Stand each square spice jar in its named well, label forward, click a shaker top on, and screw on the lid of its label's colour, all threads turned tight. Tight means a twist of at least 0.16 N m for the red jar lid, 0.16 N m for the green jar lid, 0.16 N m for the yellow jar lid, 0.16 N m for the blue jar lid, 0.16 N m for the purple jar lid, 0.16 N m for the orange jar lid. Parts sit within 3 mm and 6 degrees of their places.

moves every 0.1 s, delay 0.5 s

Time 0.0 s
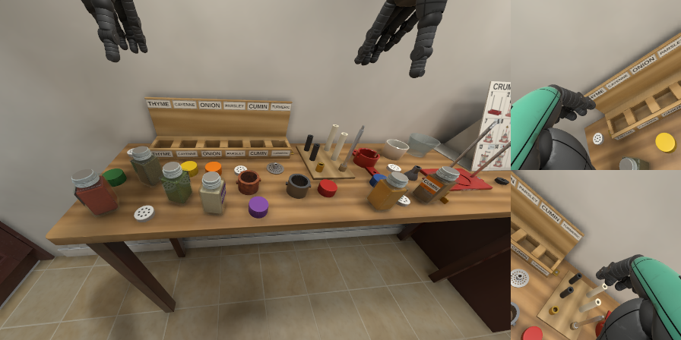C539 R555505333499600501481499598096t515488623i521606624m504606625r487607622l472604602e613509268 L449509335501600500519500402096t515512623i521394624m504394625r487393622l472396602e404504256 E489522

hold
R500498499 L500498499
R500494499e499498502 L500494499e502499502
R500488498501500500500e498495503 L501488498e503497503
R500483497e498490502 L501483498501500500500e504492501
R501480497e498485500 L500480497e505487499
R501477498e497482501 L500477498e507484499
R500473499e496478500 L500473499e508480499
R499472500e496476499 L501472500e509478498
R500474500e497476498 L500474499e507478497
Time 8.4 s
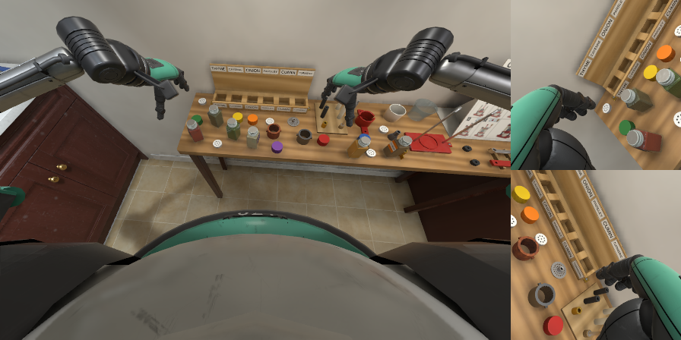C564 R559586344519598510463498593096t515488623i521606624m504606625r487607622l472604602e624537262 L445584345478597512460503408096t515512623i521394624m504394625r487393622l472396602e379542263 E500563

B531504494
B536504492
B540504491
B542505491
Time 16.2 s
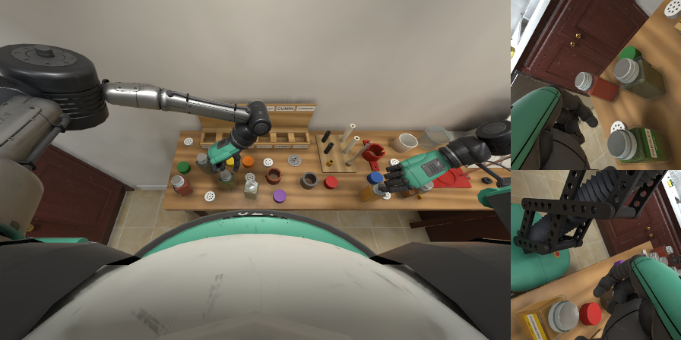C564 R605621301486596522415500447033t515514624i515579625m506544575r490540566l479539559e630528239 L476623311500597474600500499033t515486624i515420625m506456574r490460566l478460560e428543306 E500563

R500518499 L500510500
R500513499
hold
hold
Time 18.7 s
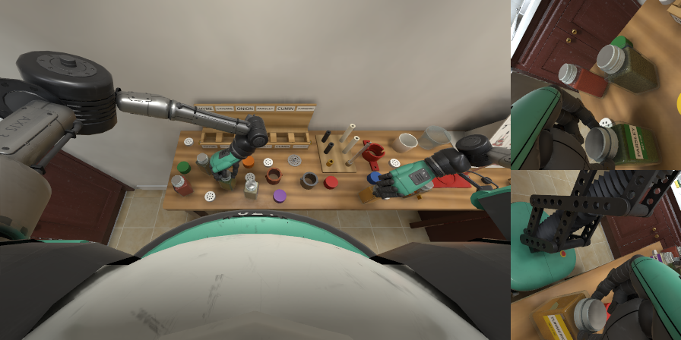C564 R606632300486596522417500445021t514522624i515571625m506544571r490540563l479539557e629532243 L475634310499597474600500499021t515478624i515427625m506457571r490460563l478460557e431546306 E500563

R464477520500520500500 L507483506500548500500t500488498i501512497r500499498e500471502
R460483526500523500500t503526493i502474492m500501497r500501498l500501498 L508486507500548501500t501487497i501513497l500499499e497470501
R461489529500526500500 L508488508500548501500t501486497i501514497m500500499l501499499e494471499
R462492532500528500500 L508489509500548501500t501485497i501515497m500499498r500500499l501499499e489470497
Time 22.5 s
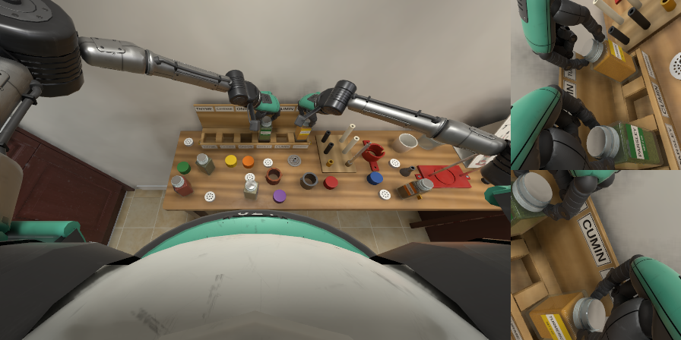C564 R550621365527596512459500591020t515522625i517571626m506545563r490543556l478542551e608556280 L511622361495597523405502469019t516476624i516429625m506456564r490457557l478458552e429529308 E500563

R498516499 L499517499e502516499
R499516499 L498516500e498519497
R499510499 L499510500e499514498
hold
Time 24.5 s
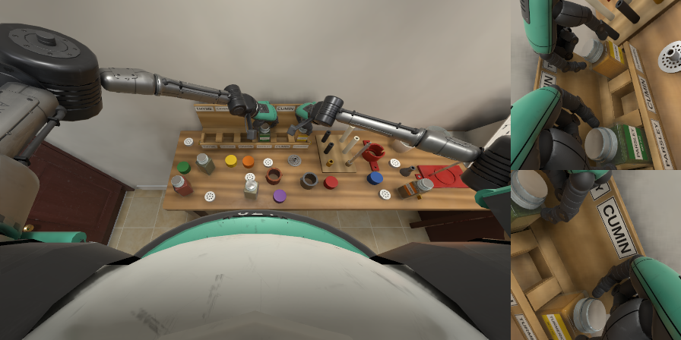C564 R550630364527595512461500592033t515514625i516580626m506544566r490541559l478541553e606560280 L511632361496597523405504469031t515485624i516421626m506456567r490457558l478459553e430539307 E500563

R529460482499508500500l500499501e525476482 L479478483500502500500r500500502l500500501
R543467474499511500500e530473472 L466483474500504501500
R552476468499514500500e531473464 L458488468500506501500
R556486465499517500500m500500501e528474460 L455493465499508501500r500501501
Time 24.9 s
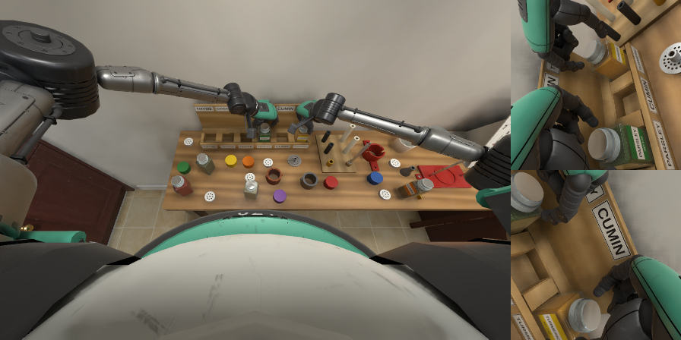C564 R550624364527595512461499592034t515513625i515580626m506543574r490540565l479540559e608558279 L510628361496597523405504469033t515487624i515420626m506456574r490459563l479461559e428537307 E500563

R557492465499518501500 L454496464499509501500e454491472
R558497465499519501500 L454499464499509501500r500501501e453499466
R559501464499520501500 L453502463499510501500e454504461
R558502465500520500500 L453502464500511501500e460505459
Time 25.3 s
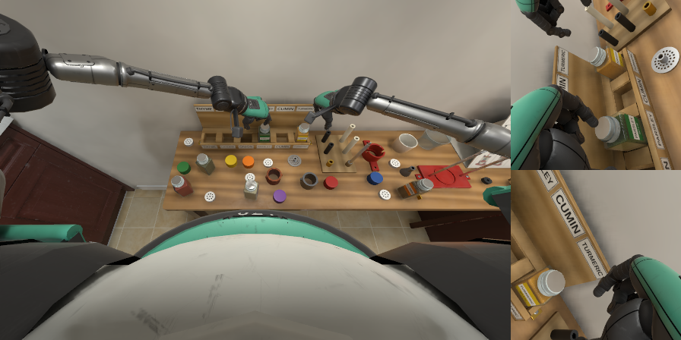C564 R566611354528596508475500597034t515513625i515580626m506543574r490540566l479539560e619548269 L498621352497597524403503474033t515487624i515420626m506456574r490459565l478461560e413530302 E500563

R558505465500520500500 L453503464500511501500e461509453
R557506465500520500500 L454503464499510501500e465509450
R557509465499520501500 L453505464499510502500
R557510465499519501500 L453504465500510501500
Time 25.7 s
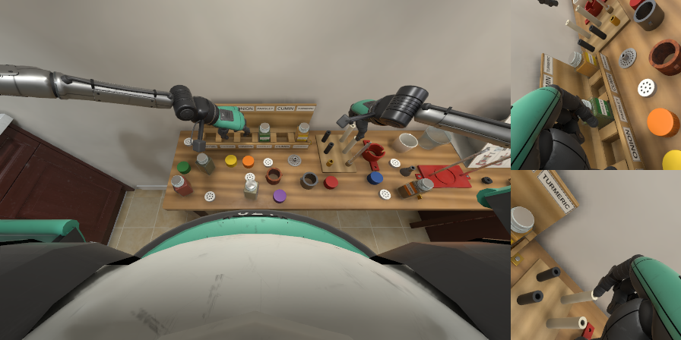C564 R586609342528596501497500600034t515513625i515580626m506543575r490540566l479539560e626540256 L482619340499597525401503485033t515487624i515420626m506456574r490460566l479461560e399528293 E500563

R557512465500518500500 L453505464500509501500
R557514465500516500500 L454506464499508501500
R555515467500514500500 L456505466499507501500
R545517473500510500500 L463505472499505501500
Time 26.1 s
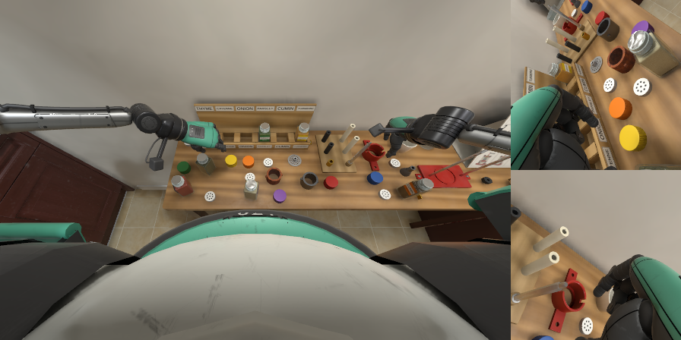C564 R610611327526596494525499597034t515513625i515580626m506543575r490540566l479539560e630528241 L464620325501597525400502499033t515487624i515420626m506456574r490460566l479461560e383531274 E500563

R532516480500507500500 L472504479499504500500
R518511489 L485503489
hold
L499501500
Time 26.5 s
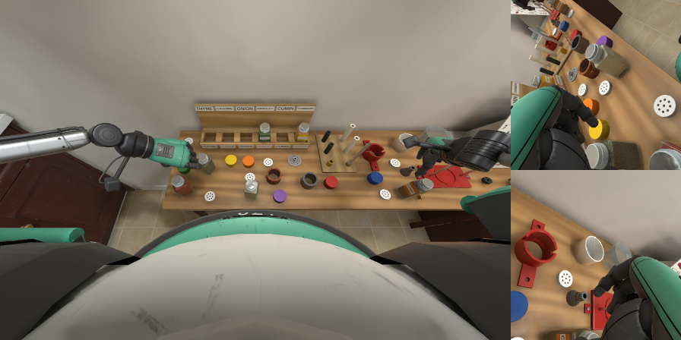C564 R636617311522597487549500587034t515513625i515580626m506543575r490540566l479539560e629518230 L443622310503597526401500512033t515487624i515420626m506456574r490460566l479461560e373532247 E500563

hold
hold
hold
hold
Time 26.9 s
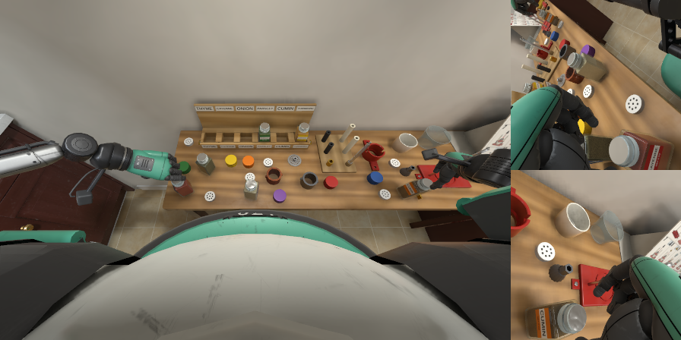C564 R645622306521597486555500584034t515513625i515580626m506543575r490540566l479539560e628517229 L436623304504597526401501515033t515487624i515420626m506456574r490460566l479461560e373531239 E500563

R499499501
hold
hold
hold
R503507499500499500500 L498510502501493500500
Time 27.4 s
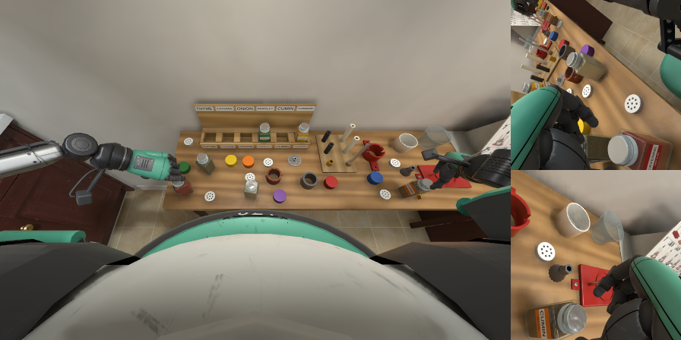C564 R644622306522597486555500584034t515513625i515580626m506543575r490540566l479539560e629517229 L436623304504597525401500515033t515487624i515420626m506456574r490460566l479461560e373531239 E500563

R506514498500498500500 L497521504501488500500
R506519498500497500500 L498527503500490500500
R504519499 L499524502
R501520500 L500516500
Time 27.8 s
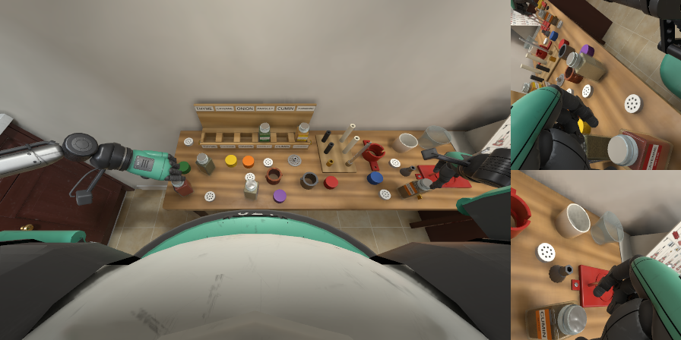C564 R644621306522597486555500584034t515513625i515580626m506543575r490540566l479539560e629517229 L436623304504597525401500515033t515487624i515420626m506456574r490460566l479461560e373531239 E500563

R500517500
R500510499
hold
hold
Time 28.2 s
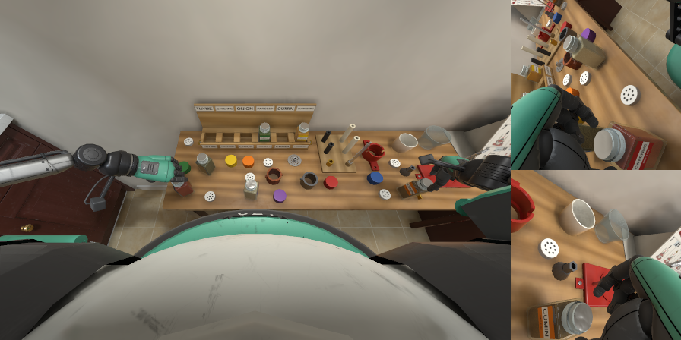C564 R646627306522597487552500585034t515513625i515580626m506543575r490540566l479539560e629519231 L435631305501597526400500503033t515487624i515420626m506456574r490460566l479461560e373532242 E500563

R500501500
Ri500499499
Rt501501499
Rt501501499 L500499501
